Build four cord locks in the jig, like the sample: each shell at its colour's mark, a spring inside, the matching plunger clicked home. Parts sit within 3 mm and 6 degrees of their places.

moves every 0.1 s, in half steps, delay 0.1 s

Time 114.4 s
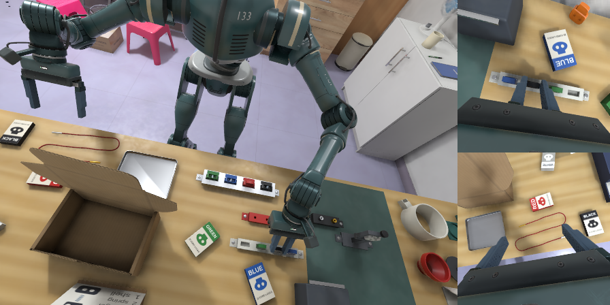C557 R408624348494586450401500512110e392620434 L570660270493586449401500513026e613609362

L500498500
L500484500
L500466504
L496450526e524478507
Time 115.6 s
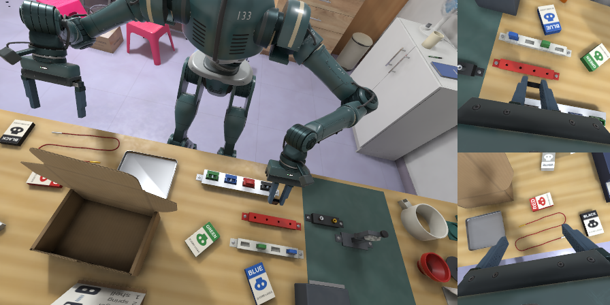C557 R408624348494586450401500512110e392620434 L566646305493585448401500513025e630602375

L495520548
L498514524
L499506508
hold
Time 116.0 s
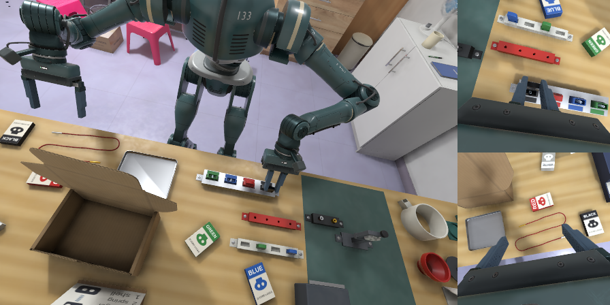C557 R408624348494586450401500512110e392620434 L565649313493585448401500513025e634602380

hold
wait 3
L501502514
L502502526500500502500
L502504524
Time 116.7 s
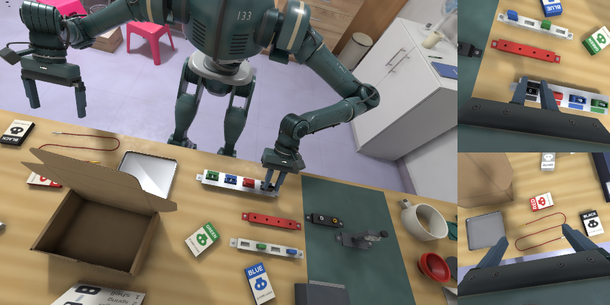C557 R408624348494586450401500512110e392620434 L565650316493585448401500513025e635602381

L501506512
L500516504
L500520502
L500516502
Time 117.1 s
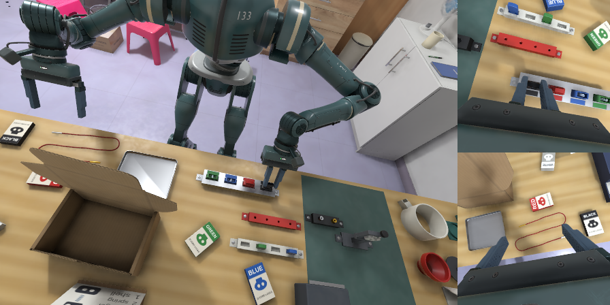C557 R408624348494586450401500512110e392620434 L566652318493585448401500513025e636602382

L500506500
hold
hold
hold
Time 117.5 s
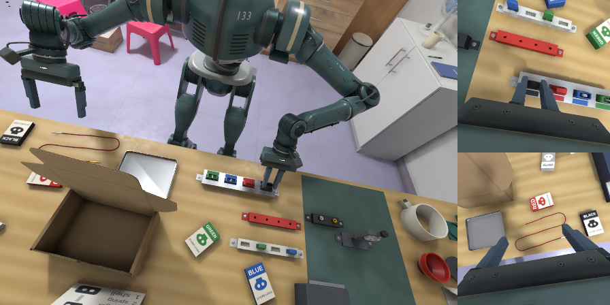C557 R408624348494586450401500512110e392620434 L566653318493585448401500513025e635603382

hold
L500508500
L500518500
L500524500
L500522500
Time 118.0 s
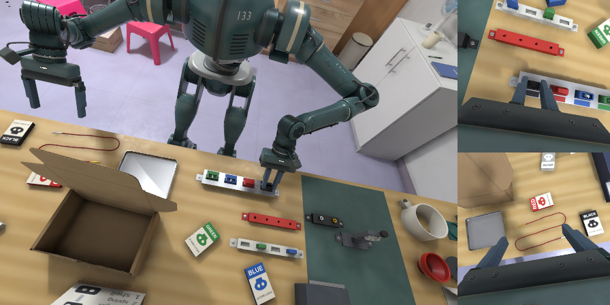C557 R408624348494586450401500512110e392620434 L566656318493585448401500513025e635603382

L500518500
L500516500
L500508500
L500502500
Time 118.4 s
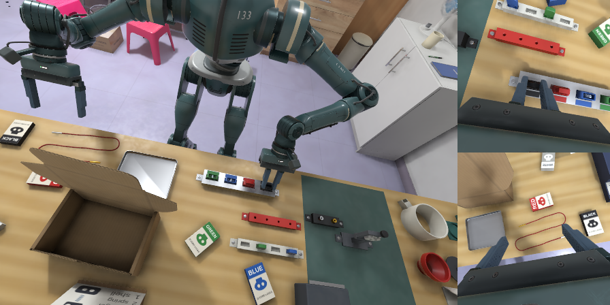C557 R408624349494586450401500512110e392620434 L566656318493585447401500513025e635604383

L500500500
hold
hold
L500500500500500500511
hold
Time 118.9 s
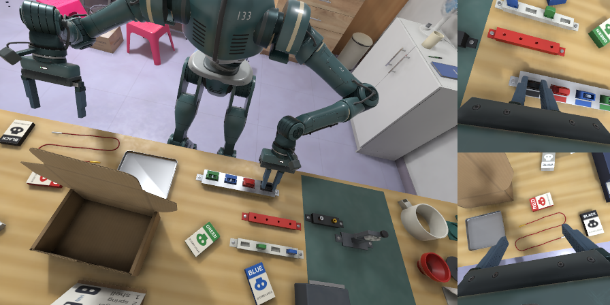C557 R408624348494586450401500512110e392620434 L566656318493585448401500513025e635604382

hold
hold
L500490500
L500474500
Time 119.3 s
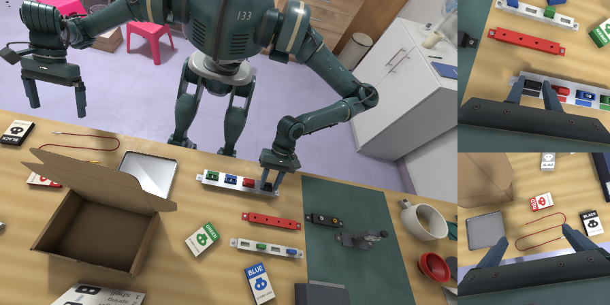C557 R408624348494586450401500512110e392620434 L566655318493585448401500513036e635603382

L505462482
L515456451
L523462423500500500503e489486477
L530474408
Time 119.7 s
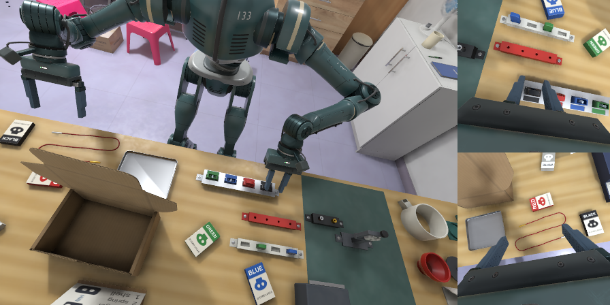C557 R408624348494586450401500512110e392620434 L568648311493585448401500513036e635602381

L530486400
L532494398
L532500398
L532506398
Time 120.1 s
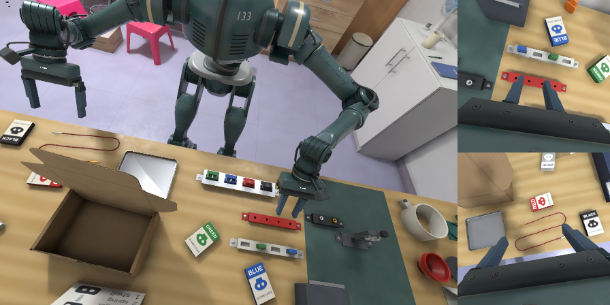C557 R408624348494586450401500512110e392620434 L574645290493585448401499513039e630601375

L530516406
L525530419
L520538439
L512540463
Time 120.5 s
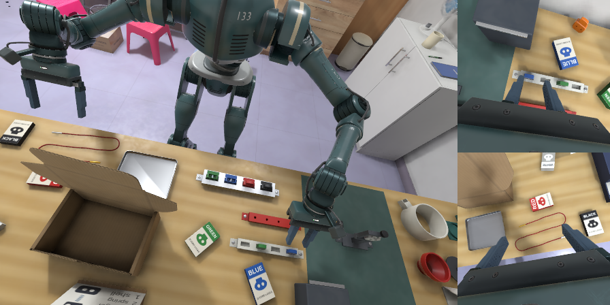C557 R408624348494586450401500512110e392620434 L580649272492585449401499513039e622604367

L505532482
hold
hold
hold
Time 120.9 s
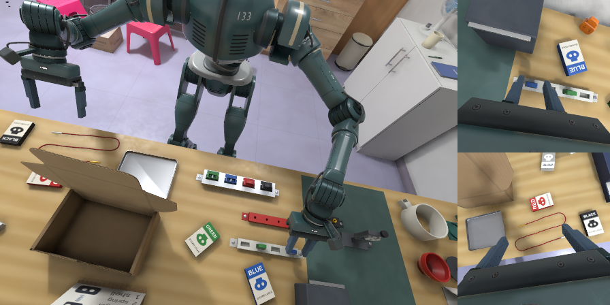C557 R408624348494586450401500512110e392620434 L581654268493585448401499513039e618606364

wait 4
L502510498
L502520498500500498500
L500526498
L500522500
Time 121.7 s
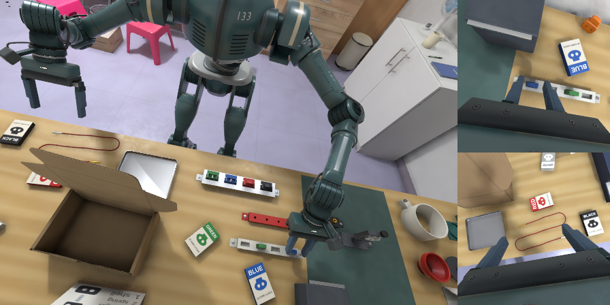C557 R408624348494586450401500512110e392620434 L582656268493585448401500513039e618607364

L500514500
hold
hold
L500498500500500500461
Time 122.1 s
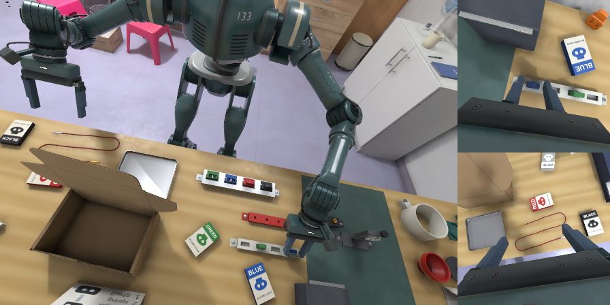C557 R408624348494586450401500512110e392620434 L582660268494585448401500513039e617608364

hold
L500500500
hold
hold
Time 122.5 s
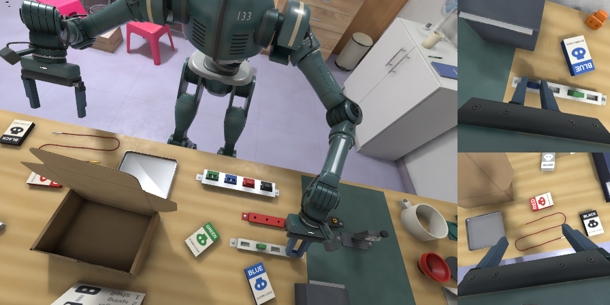C557 R408624348494586450401500512110e392620434 L582659268494585448401500513025e617608364

hold
L500498500
L500484502
L496466504
L479450521
L459444542
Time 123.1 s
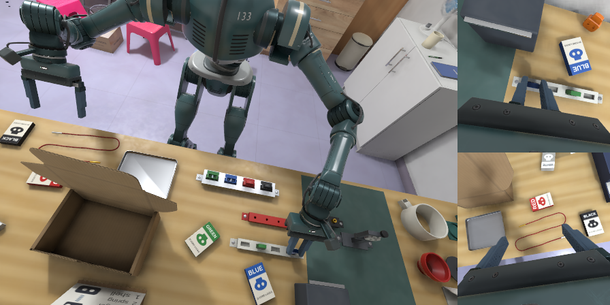C557 R408624348494586450401500512110e392620434 L581656268494585448401500513025e618606364

L442452560
L431468572
L425486579e508498506
L423496581e502500502
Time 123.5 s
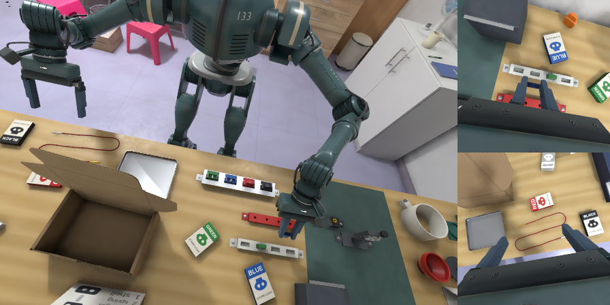C557 R408624348494586450401500512110e392620434 L570646280494585448401500513025e621604366

L423500579
L421502579
L421502579
L423502579500500500500
